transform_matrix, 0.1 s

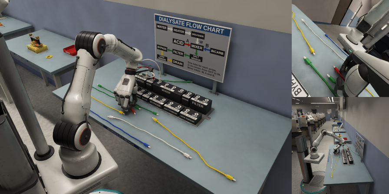R 443 211 12, 2 -5 -100, -86 -50 0, 8, tips 25 45 155, 25 89 157, 9 61 105, -14 57 94, -30 56 85. Base. Camera -60 -737 836, 44 69 -57, 82 -57 -5
matrix: 0.502 -0.865 0.024 0.443 -0.863 -0.502 -0.051 0.211 0.057 0.005 -0.998 0.012; gripper: 0.008; thumb: 0.025 0.045 0.155; index: 0.025 0.089 0.157; middle: 0.009 0.061 0.105; ring: -0.014 0.057 0.094; little: -0.030 0.056 0.085
base: 0.000 0.000 0.000

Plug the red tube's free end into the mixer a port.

matrix: 0.502 -0.865 0.024 0.442 -0.863 -0.502 -0.052 0.210 0.057 0.005 -0.998 0.011; index: 0.024 0.089 0.156; middle: 0.009 0.062 0.106; little: -0.029 0.056 0.084
